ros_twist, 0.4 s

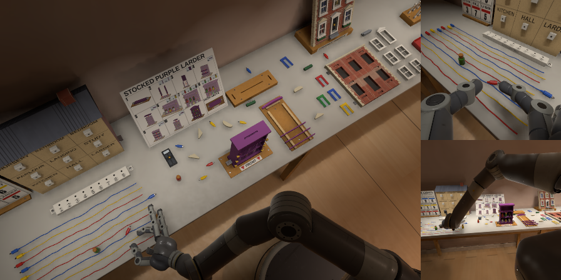R 714 469 98, 82 35 -45, 42 -91 7, 27, tips 0 -26 176, 30 125 157, 0 24 178, -30 124 157. Base. Camera 464 342 1300, 28 -26 -92, -68 -74 0

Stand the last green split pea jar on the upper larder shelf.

twist: {linear: {x: 0.077, y: 0.211, z: -0.020}, angular: {x: 0.00, y: 0.05, z: 0.36}}
gripper: {position: 0.028}
thumb: {thumb_x: 0.000, thumb_y: 0.000, thumb_z: 0.000}
index: {index_x: 0.000, index_y: 0.000, index_z: 0.000}
middle: {middle_x: 0.000, middle_y: 0.000, middle_z: 0.000}
ring: {ring_x: 0.000, ring_y: 0.000, ring_z: 0.000}
cmd_vel: {linear: {x: 0.000, y: 0.000}, angular: {z: 0.000}}
